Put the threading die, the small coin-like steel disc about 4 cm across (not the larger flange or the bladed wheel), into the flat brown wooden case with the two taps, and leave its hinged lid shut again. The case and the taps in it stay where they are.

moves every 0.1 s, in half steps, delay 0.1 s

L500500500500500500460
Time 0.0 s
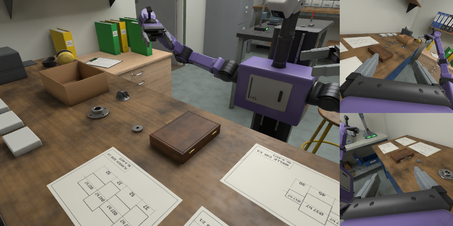C532 R488561493532534412407494464094e521599578 L599555404403517518516488598094e718598402

L481508501496500498460
L452520504490502492471
L415536508484504487500e452448480
L388546510479504483500e431432475
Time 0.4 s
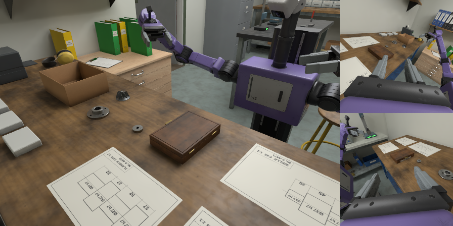C532 R488561493532535412407494464094e521599578 L593557405404521518517492598047e715594401

L371554511475504481500
L366556510474504479500
L364558511472506481500
L364558511472506481500
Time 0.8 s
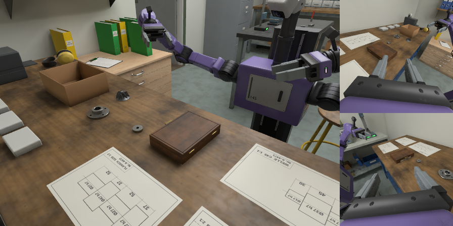C532 R488561493532534412407494464094e521599578 L573566406407534517519503598047e701581397

L362558511472506481500
L363558510474504479500
L363558510471504479500
L363558510471504479500
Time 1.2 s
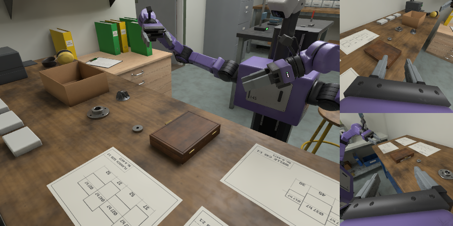C532 R488561493532535412407494464094e521599578 L551575408413546514524515596047e681571397

L363556510472504481500
L363556510472504481500
L365556509472504481500
L365556509472504481500
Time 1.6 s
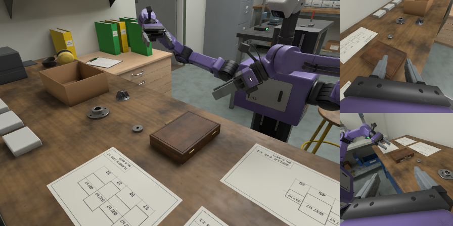C532 R488561493532535412407494464094e521599578 L532583409418557509528525593047e663567400

L364554507472504481500
L364554507472504481500
L374550507473504482500
L391544508477504484500
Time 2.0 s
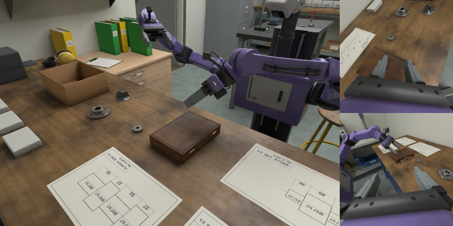C532 R488561493532535412407494464094e521599578 L511592410425567503534535587047e638568409

L421532506483502490500
L453518503
hold
hold
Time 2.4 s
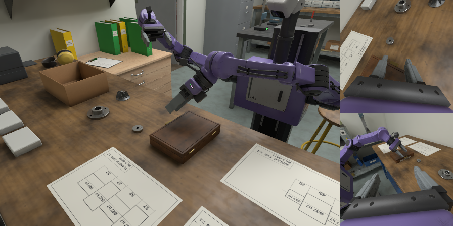C532 R488561494532534412407494464094e521599578 L499597412430571498538540583047e619576422

hold
hold
L500498500
hold
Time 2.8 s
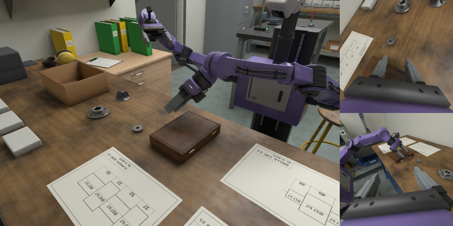C532 R488561493532534412407494464094e521599578 L498597412429571497538541583047e619576422

hold
hold
L499502498499500498500
L492518496
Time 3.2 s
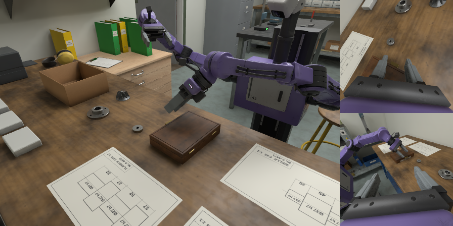C532 R488561493532534412407494464094e521599578 L498597412429571497538541583047e619576422

L483534493
L475548488
L472550488
L478546489
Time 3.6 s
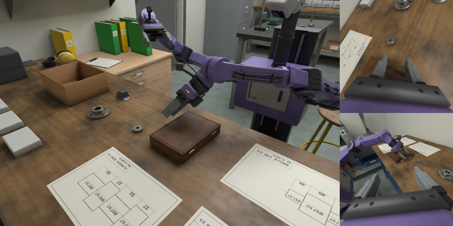C532 R488561493532534412407494464094e521599578 L495603410430571497538541583047e615581424

L483536490
L490522492
hold
hold
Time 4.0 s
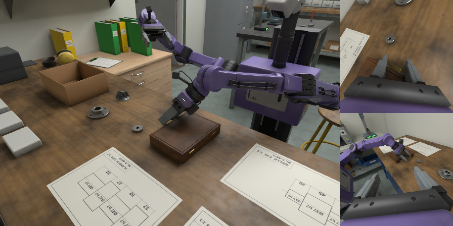C532 R488561493532534412407494464094e521599578 L493607409430571497538541583047e613584424

L500502500498500501480
hold
hold
L501502497500500500500
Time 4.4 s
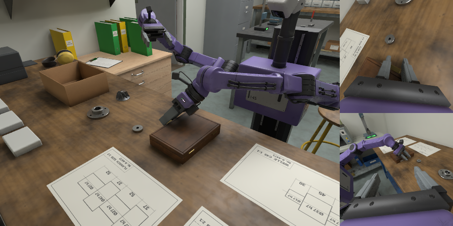C532 R488561494532534412407494464094e521599578 L493608409430571497538542583031e613584424

hold
hold
hold
hold
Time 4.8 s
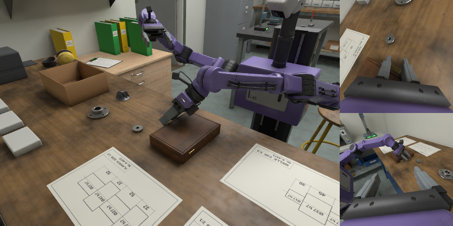C532 R488561494532534412407494464094e521599578 L493608409430571497538542583031e613584424

R496514469502510499466 L502480496505500504500
R489528439506522498500 L504454495508500509500
R485544405509534496500 L510426490515500514500
R483550388509540496500 L517410486517500517500
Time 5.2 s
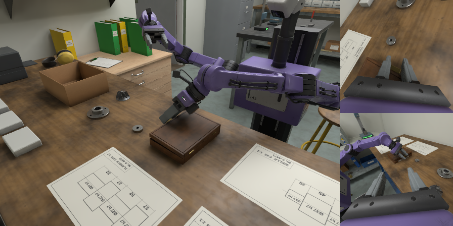C532 R487565486525537410404496472060e520600578 L493603408427568499537540584031e614583423

R482554379509544496500 L524404478518500519500
R479558376509546496500 L529406472518502519500
R479558376509548496500 L538410467519502521500
R479558376509548496500 L545414459519500521500e557472453
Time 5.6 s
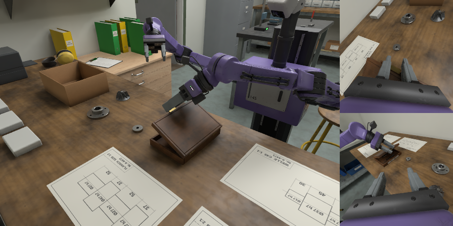C532 R483574467504542409400499496060e519598575 L497588405420560506533535588030e619579418

R481558374509548496500 L553422454519500521500e564476446
R482558376509548496500 L557430448519500521500e567482446
R481558377510548498500 L562440445519500521500
R481558377510548498500 L565448440519500521500
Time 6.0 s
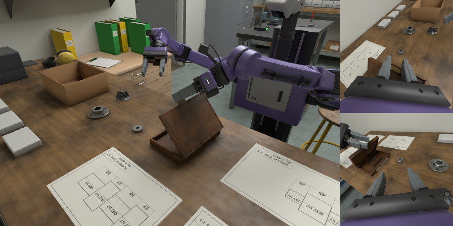C532 R480583448482547414402501521060e517591567 L505576397414550511529529591030e630576410

R481558377510548498500 L567460439518500519500
R481560377509548496500 L567470439517502517500
R482558379509548496500 L557482446515502514500
R482558383509548496500 L547490455512502511500
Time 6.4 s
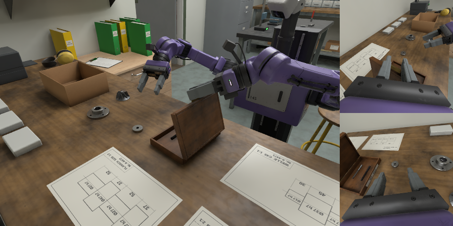C532 R477591431465553423409502542060e516584555 L514571389410540515526524593030e639577402

R483552395509542499500 L529496472
R487544411507536500500 L517500486
R491528441504524499500 L505502497501500502500
hold
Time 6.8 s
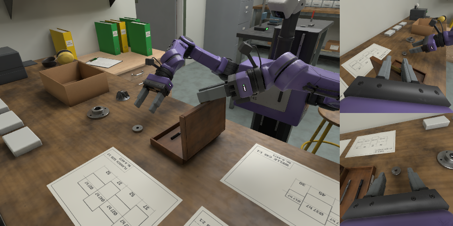C532 R474600414449557436422500562060e518575532 L519569384408536517526521594030e645579398

hold
hold
hold
hold
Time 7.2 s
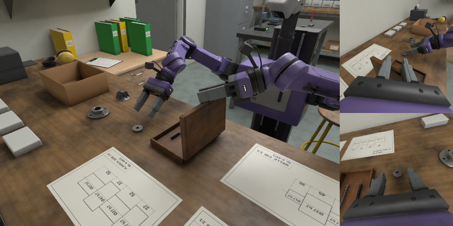C532 R474601413448558437423500564060e519575530 L519569384408535517525521594030e645579397

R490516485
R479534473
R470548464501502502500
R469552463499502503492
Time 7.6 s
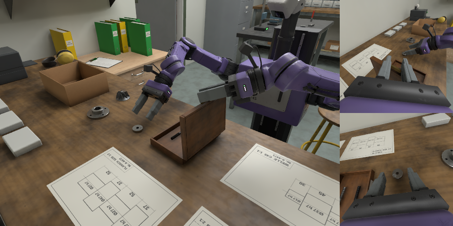C532 R471605410447558437423500564060e518577526 L519569384408535517525521595030e645579397

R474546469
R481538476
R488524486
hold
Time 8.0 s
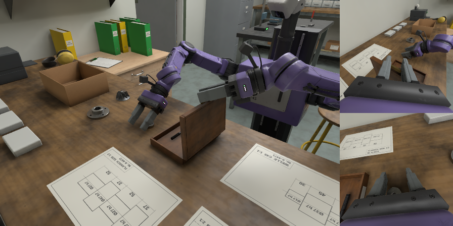C532 R468611406446557438424499565052e518580522 L519569384408535517525521595030e645579397

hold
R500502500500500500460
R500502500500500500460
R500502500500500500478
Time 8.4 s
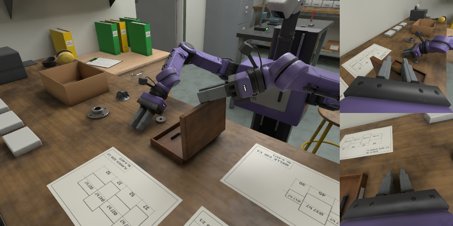C532 R468612405446557438424499565012e518580521 L519569384408535517525521595030e645579397

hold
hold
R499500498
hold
